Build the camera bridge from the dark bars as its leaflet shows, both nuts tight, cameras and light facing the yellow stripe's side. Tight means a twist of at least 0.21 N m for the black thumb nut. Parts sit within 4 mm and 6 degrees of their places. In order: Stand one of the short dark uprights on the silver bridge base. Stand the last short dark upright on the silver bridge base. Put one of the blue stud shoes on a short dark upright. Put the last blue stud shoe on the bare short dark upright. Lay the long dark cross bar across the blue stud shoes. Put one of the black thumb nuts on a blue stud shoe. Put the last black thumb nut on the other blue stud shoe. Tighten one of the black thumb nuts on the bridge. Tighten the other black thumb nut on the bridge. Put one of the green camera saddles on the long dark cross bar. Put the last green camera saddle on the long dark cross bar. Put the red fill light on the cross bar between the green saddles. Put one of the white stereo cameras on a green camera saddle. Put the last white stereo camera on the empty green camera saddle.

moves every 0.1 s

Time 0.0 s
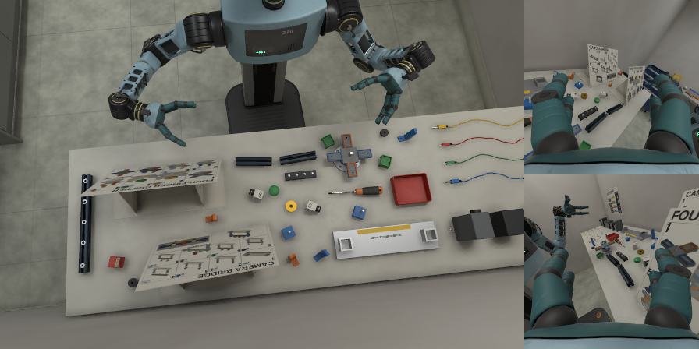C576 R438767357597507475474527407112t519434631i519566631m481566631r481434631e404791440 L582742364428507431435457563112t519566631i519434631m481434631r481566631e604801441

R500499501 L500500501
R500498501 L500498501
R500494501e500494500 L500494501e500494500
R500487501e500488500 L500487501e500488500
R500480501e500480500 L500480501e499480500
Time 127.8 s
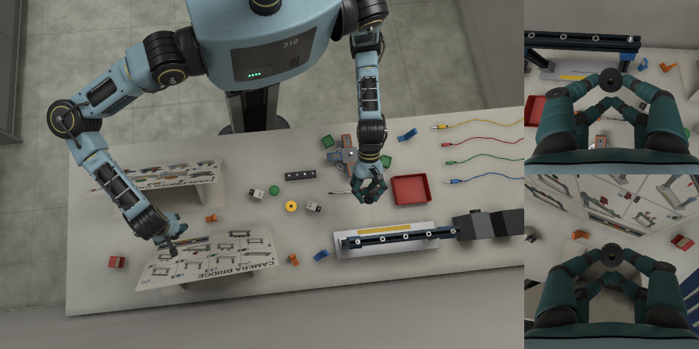C576 R434769273500600500413500451024t519480630i519520631m481505630r481495630e388697333 L585769299510571430401500486025t518519630i519478631m481495630r481505630e580737413

B511572478
B510572478
B510571478
B510570478
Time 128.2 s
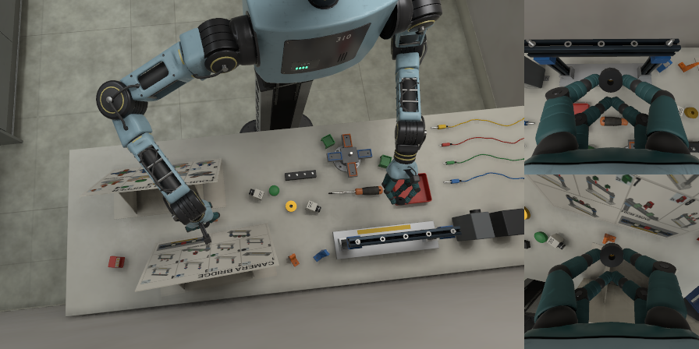C576 R457769282500600500410500457024t519480630i519520631m481505630r481495630e414697345 L609769298506571430400500492025t518519630i519478631m481495630r481505630e612737412

B510569478
B509567479
B509564480
B509560482
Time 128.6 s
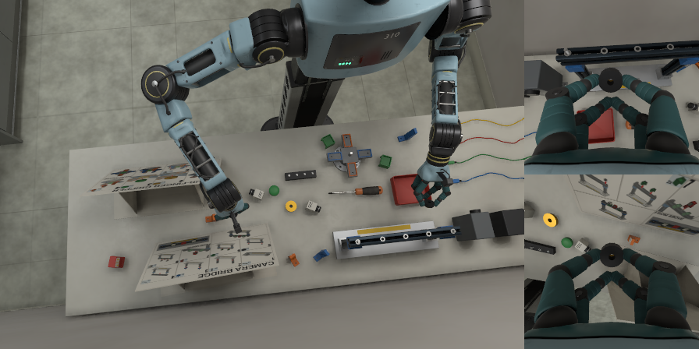C576 R478769289500600500407500463024t519480630i519520631m481505630r481495630e440697354 L631769295501571429400500498025t518519630i519478631m481495630r481505630e641737410

L500499501 B508557483
B507553484
B507549484
B506544486
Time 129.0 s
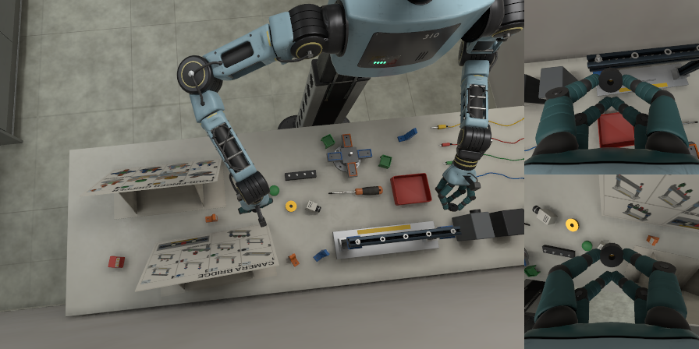C576 R495769294500600500405500467024t519480630i519520631m481505630r481495630e461697361 L649769293498571429400500503025t518519630i519478631m481495630r481505630e665737406

B505539488
B504534490
B504528491
B503522493
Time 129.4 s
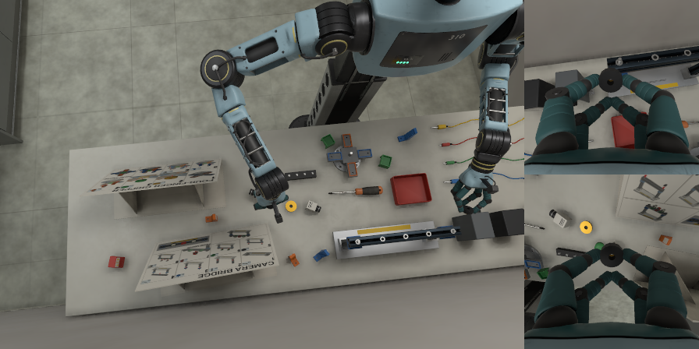C576 R506769296500600500405500470024t519480630i519520631m481505630r481495630e475697365 L659769291496571429400500506025t518519630i519478631m481495630r481505630e680737403

B502516495
B501510497
hold
hold
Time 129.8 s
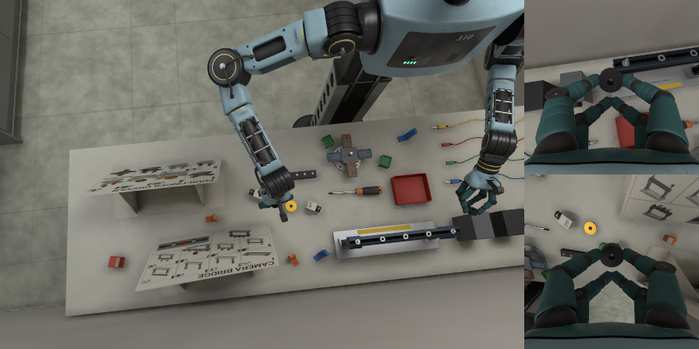C576 R509769297500600500404500471024t519480630i519520631m481505630r481495630e479697366 L662769290495571429400500507025t518519630i519478631m481495630r481505630e685737402

R499500501500498500500 L498497501
R505497498500488500500 L499487501
R513494496500475500500 L501473501
R522490492500460500500 L502457501
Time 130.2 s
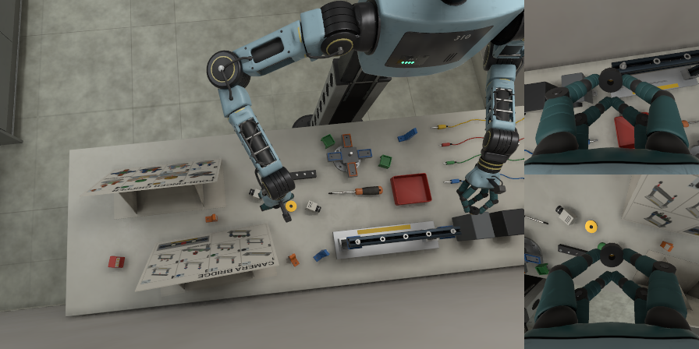C576 R510768296500600500410500456024t519480630i519520631m481505630r481495630e480698365 L661764290495571429400500507025t518519630i519478631m481495630r481505630e685737402

R529488489500447500500 L502446501
R534487486500438500500 L501440501e509500478
R538487484500433500500 L501439501
R543488482500431500500 L500446501
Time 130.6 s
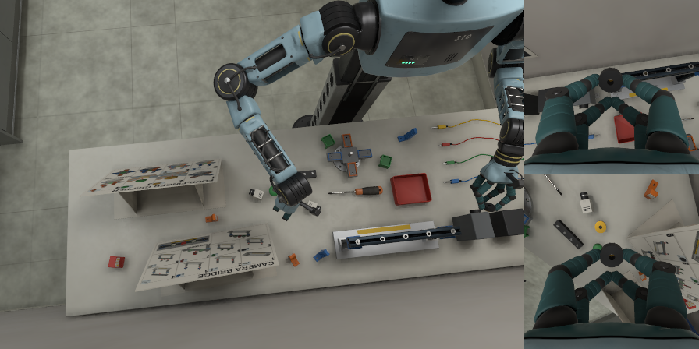C576 R521764291500600500456500410024t519480630i519520631m481505630r481495630e483703359 L662746290495571429400500507025t518519630i519478631m481495630r481505630e687737397

R546489480500430500500 L501456501
R549490479500430500500 L501471501
R551492479500430500500
R552493479500430500500
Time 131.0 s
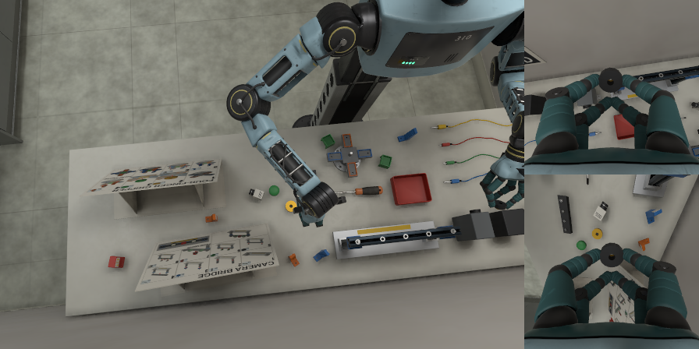C576 R536762284500600501531501405024t519480630i519520631m481505630r481495630e491709348 L662737290495571429400500507025t518519630i519478631m481495630r481505630e688737390

R553495478499430500500
R553496478499430500500
R553498477499429500500
R553500478500429500500
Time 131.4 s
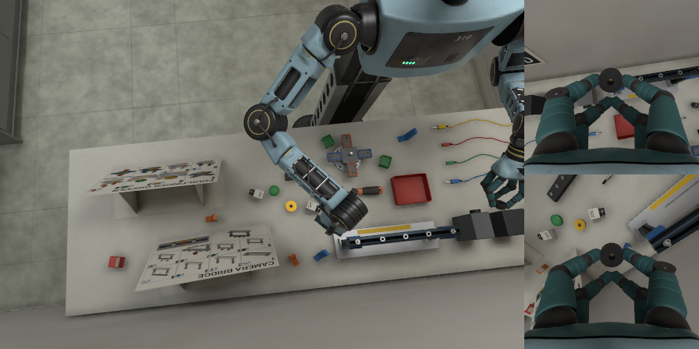C576 R553761276500600500589500454024t519480630i519520631m481505630r481495630e502711336 L662736290495571429400500507025t518519630i519478631m481495630r481505630e688737390

R552501478500429500500
R551503479500429500500
R549505480499430499500
R546507481499430499500
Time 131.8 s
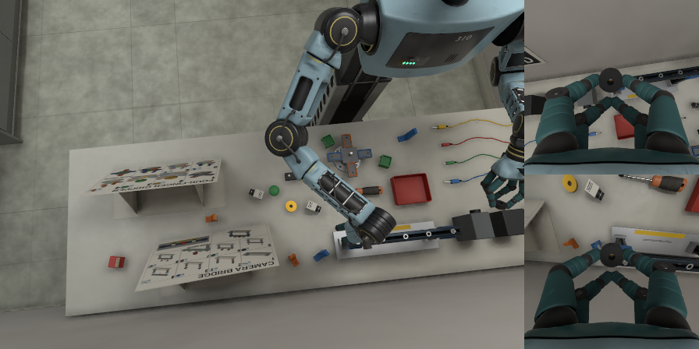C576 R569763269500600501596500529024t519480630i519520631m481505630r481495630e515709326 L662736290495571429400500507025t518519630i519478631m481495630r481505630e688737390

R543508482499430499500
R539509484499432499500
R534510486499437500500
R527510489499446500500
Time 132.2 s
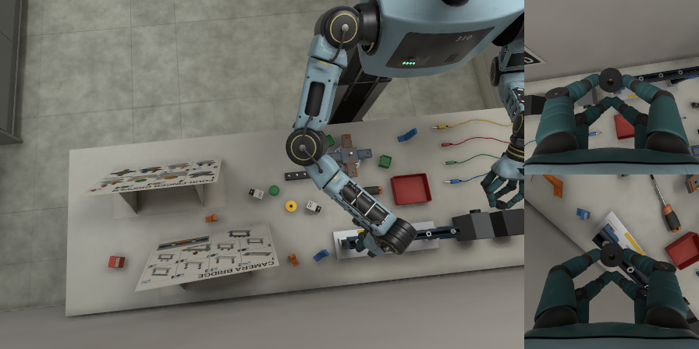C576 R581766263500600501551500586024t519480630i519520631m481505630r481495630e528706320 L662736290495571429400500507025t518519630i519478631m481495630r481505630e688737390

R520508492499457500500
R512505496499472499500
hold
hold
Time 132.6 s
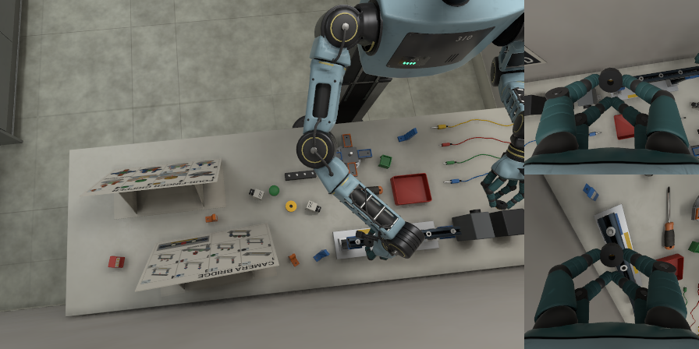C576 R586767261500600500522500597024t519480630i519520631m481505630r481495630e533705318 L662736290495571429400500507025t518519630i519478631m481495630r481505630e688737390

Rt500514496i500475489
hold
hold
hold
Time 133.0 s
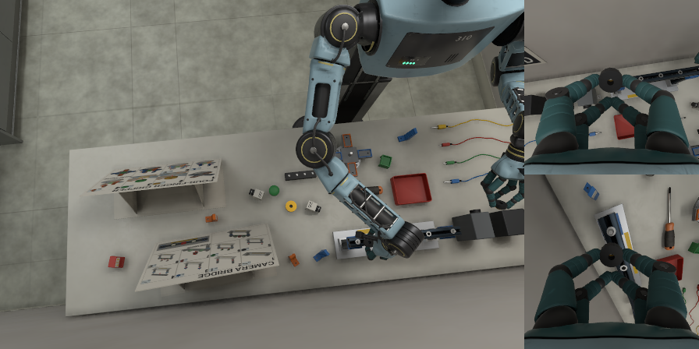C576 R586767261500600500522500598024t519480631i519520631m481505630r481495630e533705318 L662736290495571429400500507025t518519630i519478631m481495630r481505630e688737390

L497502500501500500500e502499495
L492510496504498500500e502499487
L485521491509495500500e502498474
L477533486515491500500e499497459
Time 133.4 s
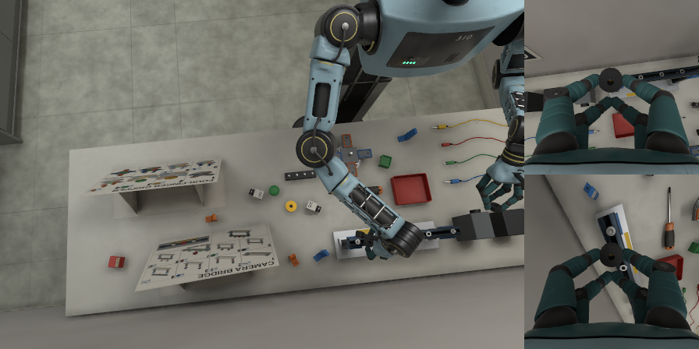C576 R586767262500600500522500598024t519480631i519520631m481505630r481495630e533705318 L659741288497575433400500504025t518519630i519478631m481495630r481505630e688737387

L470542482521487501500e496494444
L465548481526481502500e491490432
L466550483531476504500e487484427
L472546487533471506500e486478429
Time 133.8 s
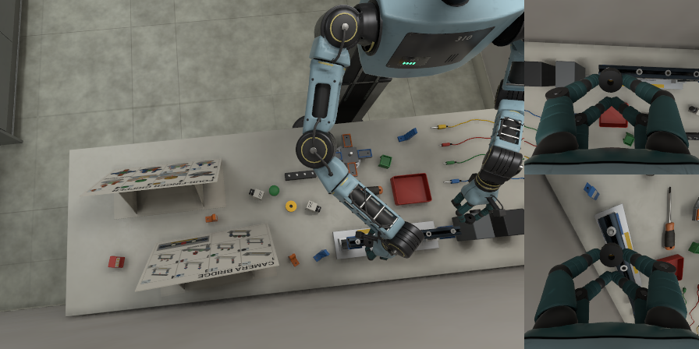C576 R586768261500600500522500598024t519480631i519520631m481505630r481495630e533705318 L649757282506591458402499483025t518519630i519478631m481495630r481505630e686735368

L481538490532468508500e487474437
L492529493530467510500e492473448
L501520495525469512500e498475461
L507511496520474511500e503479473
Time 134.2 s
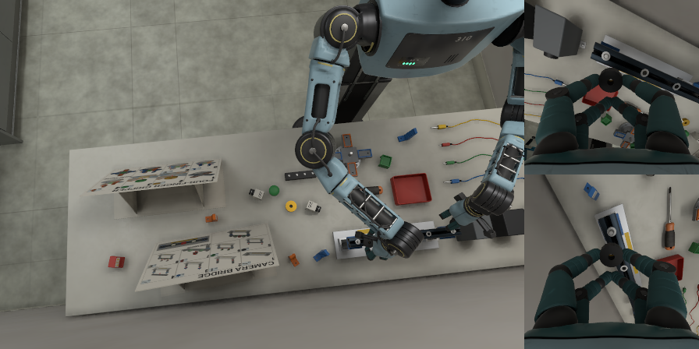C576 R585768261500600500522500598024t519480631i519520631m481505630r481495630e533705318 L646767280506599492414501450024t518519630i519478631m481495630r481505630e683727351

L508505498512482509500e504485483
L505501499
hold
hold
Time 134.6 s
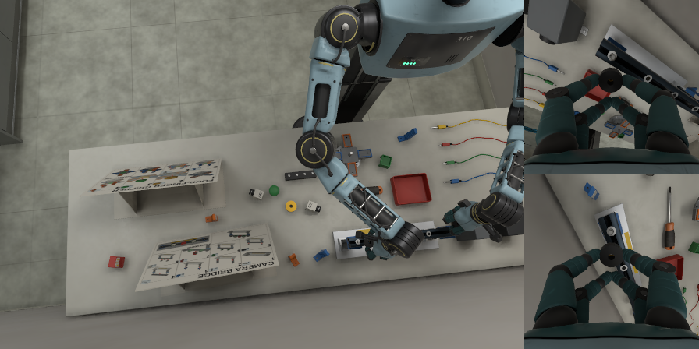C576 R586768261500600500522500598024t519480631i519520631m481505630r481495630e533705318 L648768280500600500420500440024t518519630i519478631m481495630r481505630e684723347

hold
R500499501500499501500
hold
hold
R500499501500500500500
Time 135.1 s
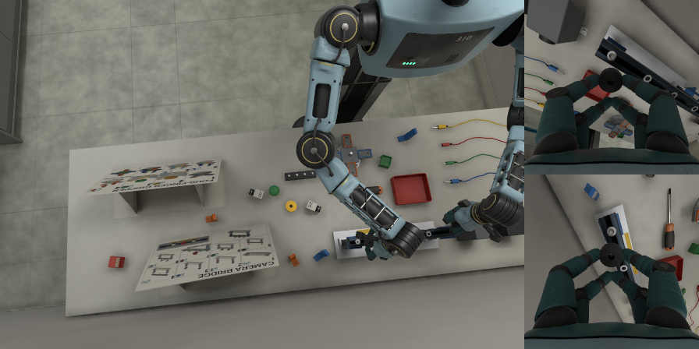C576 R586768261500600500521500598024t519480631i519520631m481505630r481495630e534705318 L647768280500600500420500440024t518519630i519478631m481495630r481505630e684723347

hold
hold
hold
R492505503 L504505495
R486511504 L507510489
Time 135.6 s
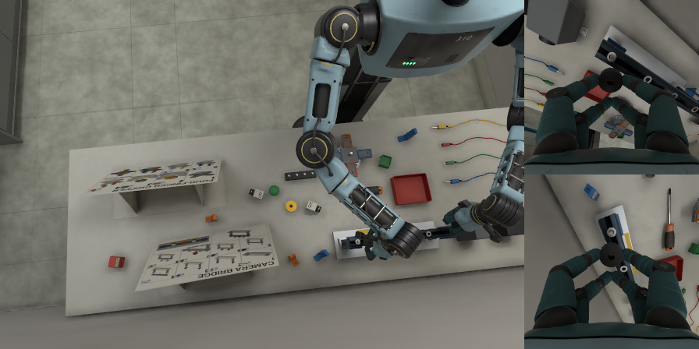C576 R585768262500600500522500598024t519480631i519520631m481505630r481495630e533705318 L648769279500600500420500440024t518519630i519478631m481495630r481505630e684723347

R483514505 L509513487
R486514504500500499500 L507512489500500500500
R490511503 L504510494
R495509502 L502508497
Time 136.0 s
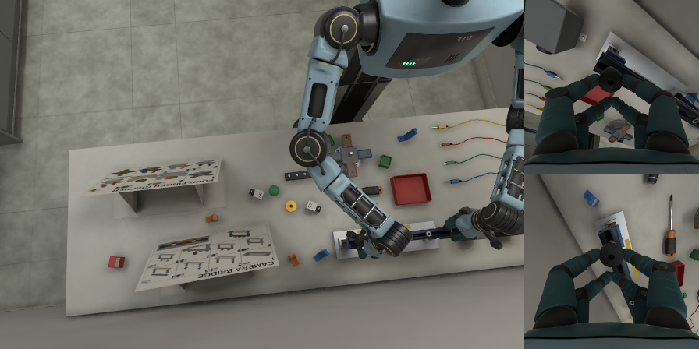C576 R581773262501600500521500598024t519480631i519520631m481505630r481495630e530707319 L650773275500600500420500440024t518519630i519478631m481495630r481505630e683722345

R498507502 L501507500
R499506502 L501506501
R500505502 L500506501
R500505501t500515495i501476490 L500505501
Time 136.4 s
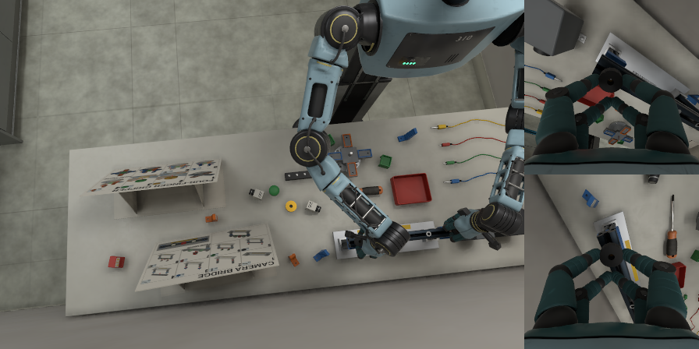C576 R580775263501600500522500598024t519480631i519520631m481505630r481495630e530708320 L650775275500600500420500440024t518519630i519478631m481495630r481505630e682723345

R500505501 L499505501
R500505501 L500505502
hold
hold
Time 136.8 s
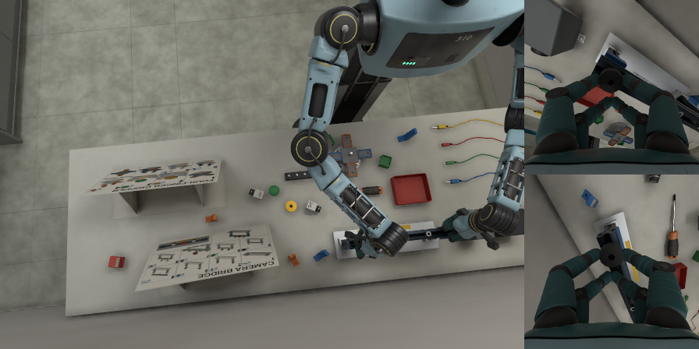C576 R580776262500600500522500598024t519480631i519520631m481505630r481495630e531708320 L650776275500600500420500440024t518519630i519478631m481495630r481505630e682723345

hold
hold
R499501499500517500500 L502501502500516500500
R498501496500536500500 L504501503500533500500
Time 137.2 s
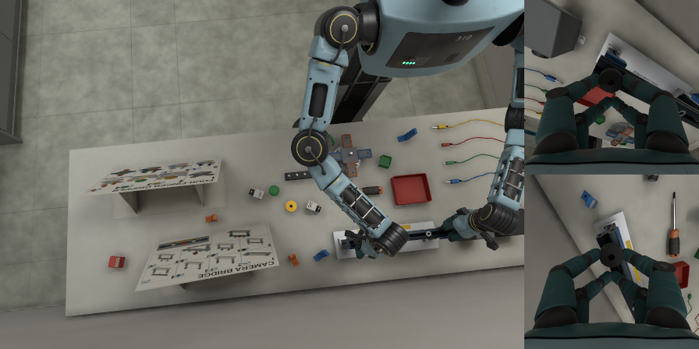C576 R580776262500600500529500596024t519480631i519520631m481505630r481495630e531708320 L651776275500600500416500446024t518519630i519478631m481495630r481505630e682723345

R496501494500556500500e507501499 L507501504500552500500
R494501492500568500500 L510501505500565500500
R492501493500576500500 L512501503500572500500
R490501494500579500500 L512501501501575500500e517485495
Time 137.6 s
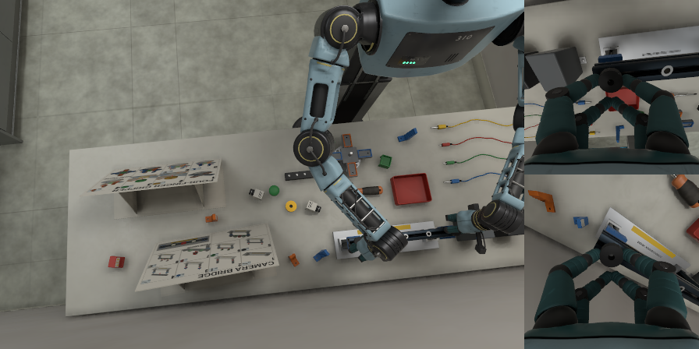C576 R578776260500600500585500553024t519480631i519520631m481505630r481495630e533709320 L653776276501600499401501511024t519519630i519478631m481495630r481505630e687720345

R488501497500580500500 L511501498501576500500e514484492
R487501500499580500500 L511501496501576500500e511483491
R487501502499581500500 L510501494501576501500
R488501505499581500500 L508501492501577501500
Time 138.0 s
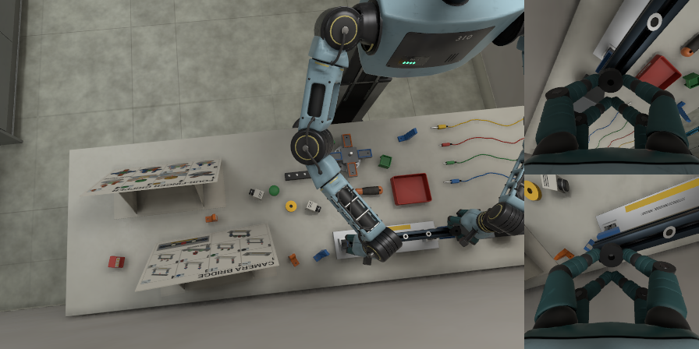C576 R575776259500600500595500468024t519480631i519520631m481505630r481495630e532711322 L657776275500600500441500581024t519519630i519478631m481495630r481505630e691715343

R489501507500581500500 L506501491501577500500
R490501509500581500500 L503501489500577500500
R492502511500581500500 L500501489500576500500
R495501513500581500500 L498501489500576500500
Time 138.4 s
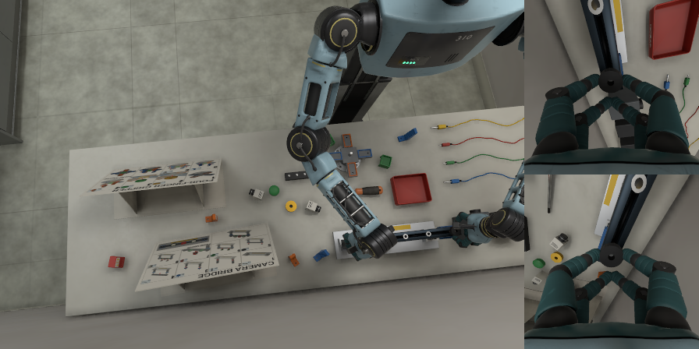C576 R572776262500600500536500407024t519480631i519520631m481505630r481495630e530716325 L658776271500600500520500598024t519519630i519479631m481495630r481505630e691711340

R498501513500581500500e499515512 L496501490500576500500
R500501514500581500500e502515512 L493501491500577500500
R503501513500581500500e506515512 L491501493500577499500
R505501512500581500500 L490501494500577499500
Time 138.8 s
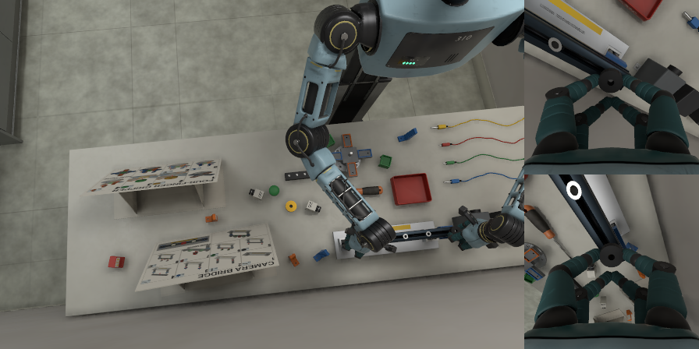C576 R572776266500600500451500413024t519480631i519520631m481505630r481495630e530721329 L656776268500600500586500551024t519519630i519479631m481495630r481505630e689708337

R508501510500581501500 L489501497500576500500
R509501509500581501500 L488501499500576500500e493491491
R511501506500581500500 L488501502500577500500
R511501504500579500500 L488501504499577500500
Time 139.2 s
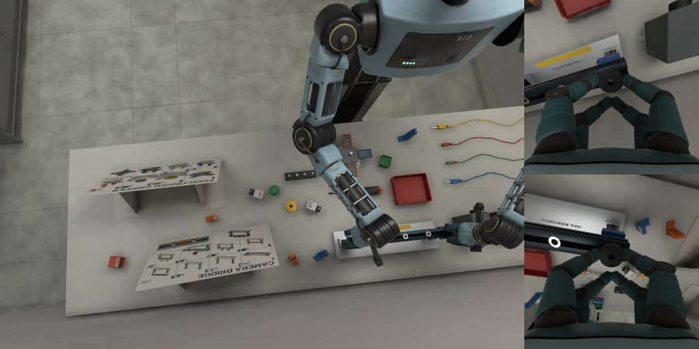C576 R575776268500600500402500482024t519480631i519520631m481505630r481495630e535725333 L652776267500600500596500471024t519519630i519479631m481495630r481505630e687706334

R510501501500573500500 L489501506499577500500
R509501500500564500500e522503503 L490501509499576500500
R506501499500544500500 L492501511500576500500
R503501500 L494501512500575500500
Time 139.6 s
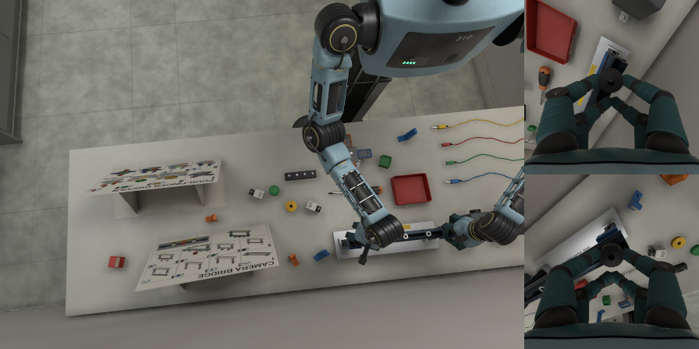C576 R578776267501600500410501544024t519480631i519520631m481505630r481495630e542727335 L649776270500600500543500410024t519519630i519479631m481495630r481505630e688704334

L496501511500570500500
Ri501476490 L499501510500561500500
R500501501i501476491 L500501508500542500500
Ri501476491
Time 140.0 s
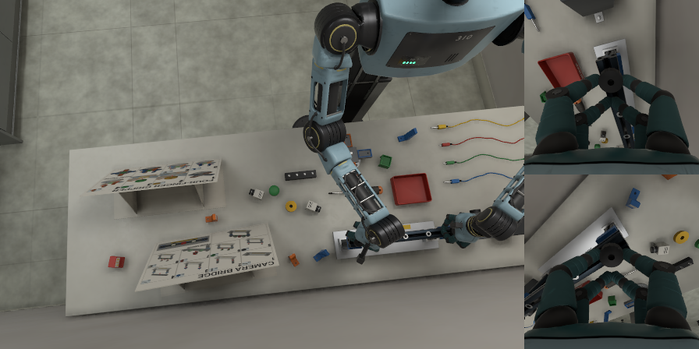C576 R578776267501600500413501549024t519480631i519520631m481505630r481495630e543727335 L649776272500600500483500401024t519519630i519479631m481495630r481505630e690703334

Ri501476491
R500501501501501500500i501476490
Ri501476490
Ri501476490 L500501501
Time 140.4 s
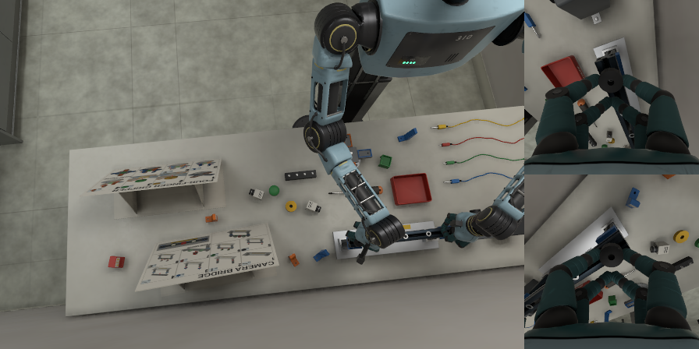C576 R578776267500600500413500549024t519480631i519520631m481505630r481495630e543727335 L649776272500600500478500402024t519519630i519479631m481495630r481505630e690703334

R500501501500500500500i501476490
Rt500511496i501482493m500485492r500515492 Lt500490497i501518494m500514492r500486492
Rt500504499i500494498m500495498r500505498 Lt500497499i500506498m500505498r500495498
Rt500499500i500501500m500501500r500499500 Lt500501500i500499500m500499500r500501500
Rt500497500i500503500m500503500r500497500 Lt500503500i500497500m500497500r500503500
Rt500495500i500504500m500505500r500495500 Lt500504500i500495500m500495500r500505500
Rt500488500i500511500m500520500r500481500 Lt500511500i500489500m500481500r500519500
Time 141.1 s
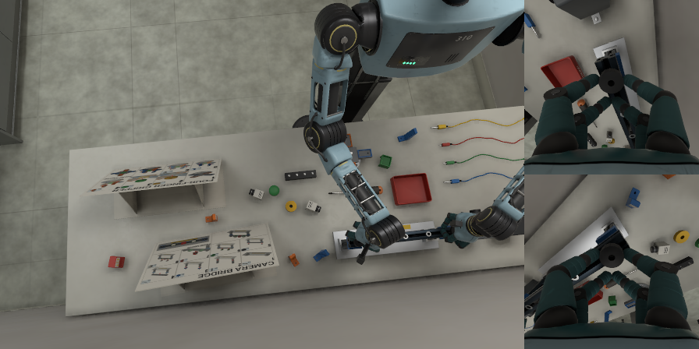C576 R578777267500600500413500549031t519477631i519523631m481508631r481492630e543727335 L649777272500600500478500402031t519523630i519476631m481492630r481509630e690703334

Rt500492500r500481501 Lt500510501i500492501m500481501r500519501
Rt500498500i500504500 Lt500504501i500498501
Rt500503500i500499500m500507500r500492500 Lt500498500i500502500m500492500
Ri500497500m500503500 Lt500497500i500503500
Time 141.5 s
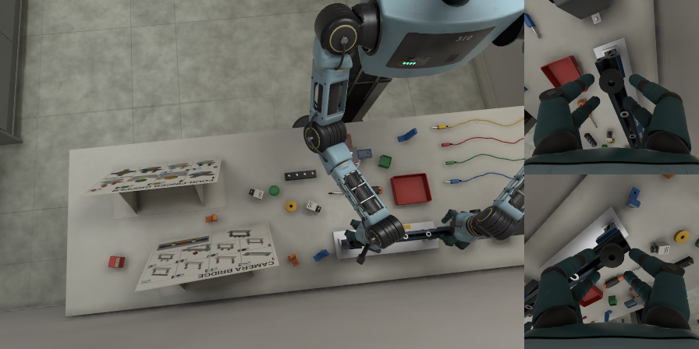C576 R578777267500600500413500549044t519471631i519530631m481526631r481474631e543727335 L649777272500600500478500402044t519530631i519470631m481474631r481526631e691703334

R499500501500498500500 L500499501500498500500t500498500m500498500r500502500
R497499502500484500500m500501500 L499499499500484500500
R495499503500468500500 L499499496500468500500e494500496
R492499504500450500500 L500499493500450500500e491501495
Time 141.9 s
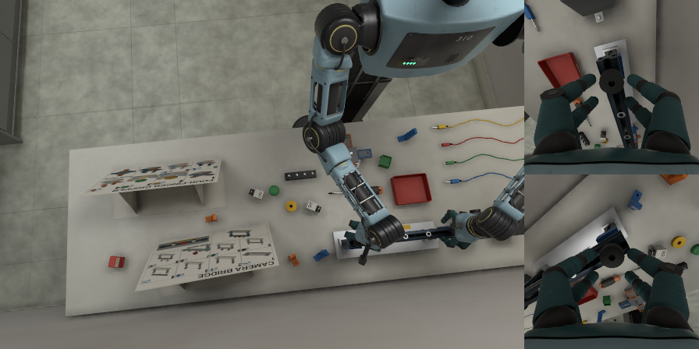C576 R578777267500600500407500537040t519472631i519528631m481528631r481472631e542727335 L649777272500600500492500400040t519528631i519472631m481472631r481528631e690703334

R489499503500438500500 L501498491500437500500e490502495
R488499501500431500500 L503498491500430500500e490503497
R488499499500429500500 L505498492500427500500
R489498497500428500500 L507499494500426500500
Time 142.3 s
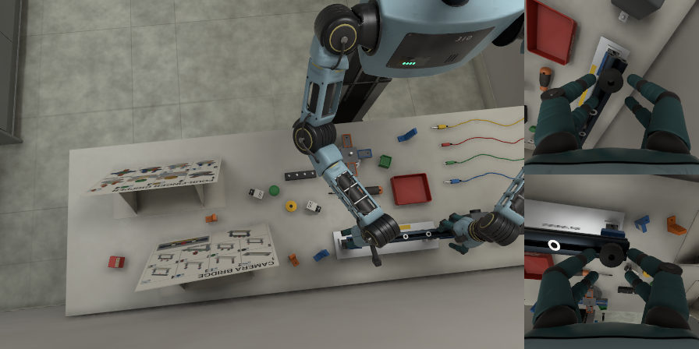C576 R575777267500600500405500468040t519472631i519528631m481528631r481472631e535725333 L650776269500600500559500419040t519528631i519472631m481472631r481528631e688704333

R491498495500427500500 L509499495500426500500
R492498493501427500500 L511499497500426500500
R493499492501427500500 L512498499500426500500
R495499490501427500500 L512498501500426500500
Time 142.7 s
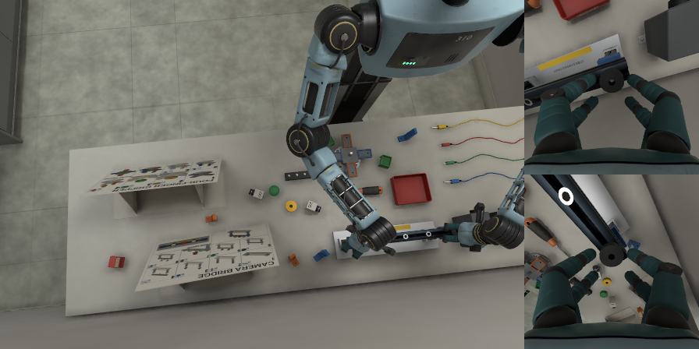C576 R572776265499600500458500409040t519472631i519528631m481528631r481472631e530721330 L653776267499600500599501488040t519528631i519472631m481472631r481528631e687706334

R498498490500426499500 L512498504500425500500e505505505
R501498490500426499500 L511499506500425500500e506505506
R502498490500427499500 L509499508500426499500e507505508
R505498491500427500500 L508499510500426499500
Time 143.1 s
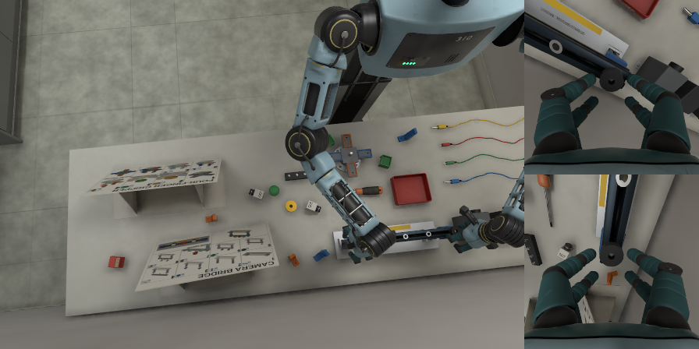C576 R572776262500600500537500407040t519472631i519528631m481528631r481472631e529716326 L656776268500600500577500564040t519528631i519472631m481472631r481528631e690708337

R507499492500427500500 L506499511500426500500
R509499494500427500500 L504499513500425500500
R510499496500427500500 L502499513500425500500
R511499498500427500500 L499500514500426500500
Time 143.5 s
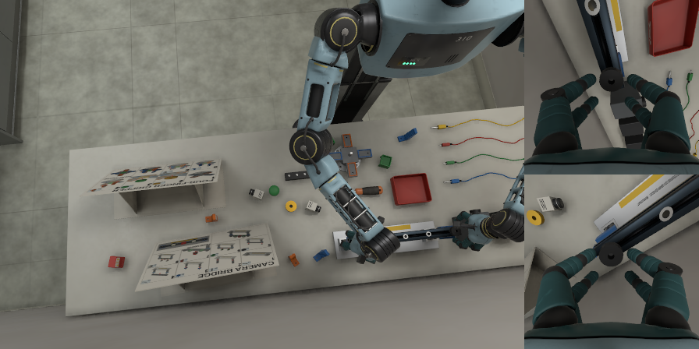C576 R574776259500600500592500462040t519472631i519528631m481528631r481472631e532712322 L658776271500600500505500600040t519528631i519472631m481472631r481528631e692711340

R511499500500426500500 L496500513500426500500
R511499503500426500500e506489492 L494500512500426500500e497511508
R511499505500426500500 L492499511500425499500
R509499507500427500500 L490499509500425499500
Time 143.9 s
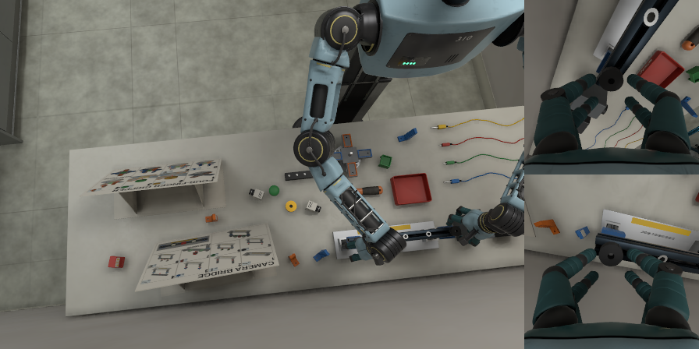C576 R578776259500600500591500541040t519472631i519528631m481528631r481472631e533709320 L657776275500600500431500572040t519528631i519472631m481472631r481528631e691715343

R508499509500427500500 L489499507500425500500
R506499511500427500500 L488499504500426500500
R505499512500428500500 L488500502500427500500
R502499512500433500500 L489500500500433499500e483509499
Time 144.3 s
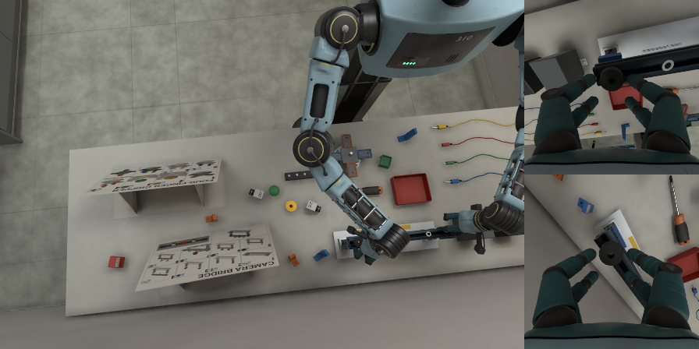C576 R581776262499600500534500594040t519472631i519528631m481528631r481472631e531708320 L653776276500600501400500499040t519528631i519472631m481472631r481528631e687720345

R500499510500442500500 L491500499500442499500
R499500508500461500500 L494499499500460499500
R499500505501479500500
hold
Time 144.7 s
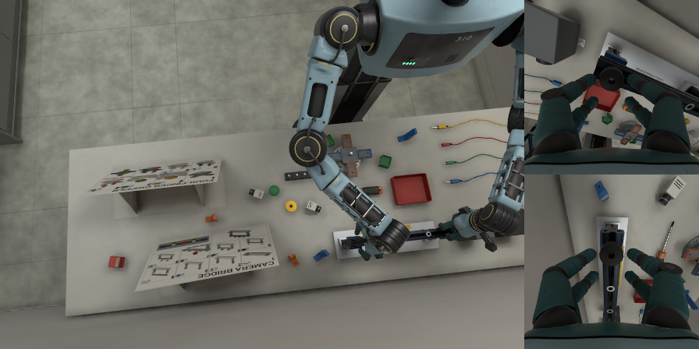C576 R581776264500600500484500599040t519472631i519528631m481528631r481472631e529707320 L651776276500600501414501450040t519528631i519472631m481472631r481528631e683722345

hold
hold
hold
Rt500505500i500495500m500495500r500505500 Lt500495500i500505500m500505500r500495500
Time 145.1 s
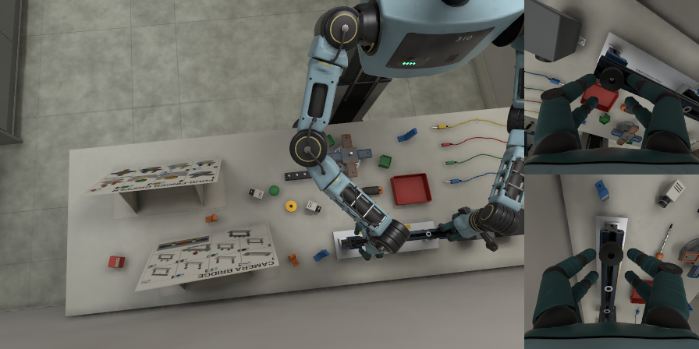C576 R581776264500600500482500598040t519472631i519528631m481528631r481472631e529707320 L651776276500600501415501448040t519528631i519472631m481472631r481528631e683722345

hold
R500499501t500505500i500495500m500495500r500505500 Lt500495500i500505500r500495500
Rt500505500i500495500m500495500r500505500 Lt500495500i500505500m500505500r500495500
Rt500505500i500495500m500495500r500505500 Lt500495500i500505500m500505500r500495500
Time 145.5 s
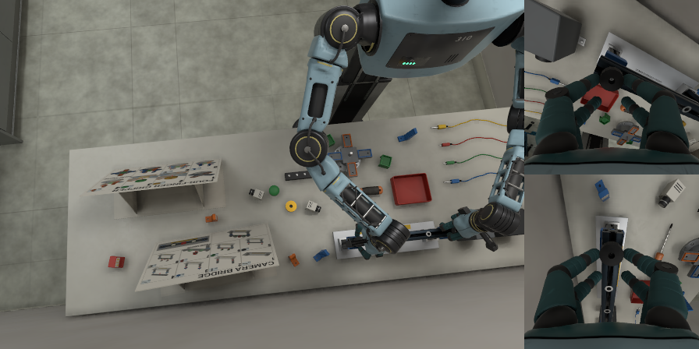C576 R581776264500600500482500598029t519478631i519523631m481522631r481478631e529707320 L651776276501600501415501448028t519522631i519478631m481478631r481522631e683722345

Rt500499500i500495500m500495500r500505500 Lt500495500i500505500r500495500
Ri500500499m500495500r500505500 L500500501t500501500i500501500m500505500r500495500
Rm500495500r500505500 Lm500505500r500495500
Rm500495500r500505500 Lr500495500
